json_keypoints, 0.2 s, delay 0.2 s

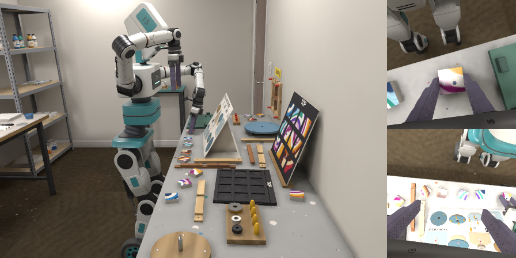R 306 -212 368, 0 0 -100, 0 100 0, 128. L 327 100 23, -26 1 -97, 8 100 -1, 50. Base. Camera 619 -1746 633, -14 94 -31, 99 14 -4
{"right": {"points": [306.0, -211.9, 487.9, 306.1, -285.9, 367.9, 306.1, -137.9, 367.9]}, "left": {"points": [357.8, 98.4, 138.4, 329.2, 134.9, 22.3, 323.9, 65.0, 22.8]}, "base": [0.0, 0.0, 0.000]}

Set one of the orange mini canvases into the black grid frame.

{"right": {"points": [306.2, -211.9, 488.0, 306.4, -285.9, 368.0, 306.3, -137.9, 368.0]}, "left": {"points": [358.5, 101.3, 172.0, 329.6, 134.8, 55.9, 325.0, 70.7, 56.3]}}
